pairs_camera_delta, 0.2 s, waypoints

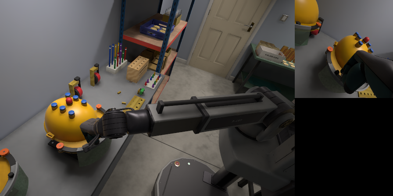R -226 170 638, -20 74 65, -73 -55 40, 0, tips 21 45 80, 17 53 120, 6 36 87, -9 32 78, -20 32 71. Base. Camera 782, 18 -74 -65

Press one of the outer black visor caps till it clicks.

position x=+25 y=-16 z=+19 thumb thumb_x=+0 thumb_y=+0 thumb_z=+0 index index_x=-1 index_y=-1 index_z=+0 middle middle_x=+0 middle_y=+0 middle_z=+0 ring ring_x=+0 ring_y=+0 ring_z=+0 little little_x=+1 little_y=+0 little_z=+1 | base forward=+0 left=+0 turn_left=+0.0
